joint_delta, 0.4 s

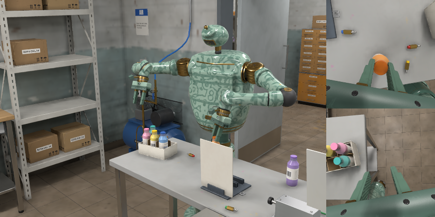R joints 80 73 -67 128 -138 106 19, 429 -318 242, 35 0 -94, 1 -100 0, 44. L joints 71 57 -77 121 -142 89 8, 449 212 129, 29 -16 -95, -50 -87 -1, 27. Torso joints 384. Base. Camera 1972 1072 765, -76 -59 -26, -61 79 -3

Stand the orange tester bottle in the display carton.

R499501500499501498499500 L558450506497520565485494 B500500500
